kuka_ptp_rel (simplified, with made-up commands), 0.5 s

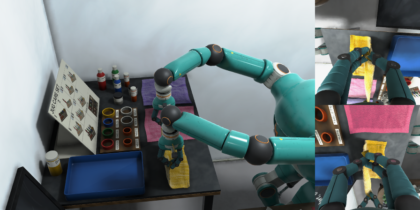R joints 144 44 -99 56 -62 92 43, 642 -104 153, 0 1 -100, -100 6 0, 0, tips 0 -7 142, 12 3 143, -12 -1 144. L joints 136 41 -85 52 -74 97 36, 654 99 131, 0 0 -100, 100 -7 0, 0, tips 0 8 145, 12 -4 147, -12 -4 147. Torso joints 306. Base. Camera 828 978 1110, -12 -78 -61, -99 17 -3

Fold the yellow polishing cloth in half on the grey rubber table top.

R: PTP_REL {A1 -3.44, A2 -3.73, A3 -0.24, A4 -7.63, A5 -1.03, A6 -0.98, A7 -4.36}
L: PTP_REL {A1 -2.27, A2 -5.45, A3 -0.72, A4 -10.72, A5 -1.38, A6 -1.37, A7 -6.02}
L: GRIP(0.5)
